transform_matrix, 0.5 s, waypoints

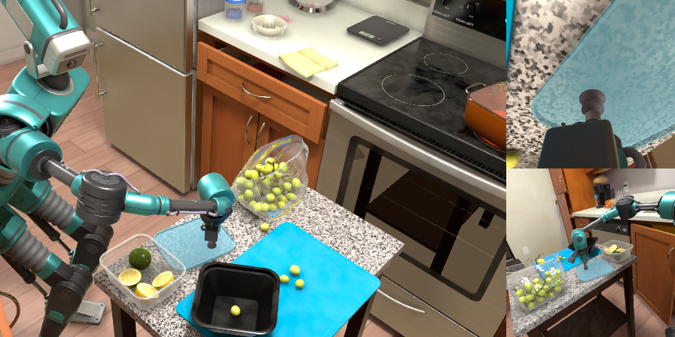R 541 -174 763, 0 0 -100, -100 -9 0, 40. Camera 697 -1186 1817, -6 79 -61, 99 13 8
matrix: 0.086 -0.996 0.000 0.541 -0.996 -0.086 0.001 -0.174 -0.001 -0.001 -1.000 0.763; gripper: 0.040

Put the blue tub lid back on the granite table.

matrix: 0.091 -0.996 -0.006 0.534 -0.996 -0.091 0.001 -0.182 -0.001 0.006 -1.000 0.795
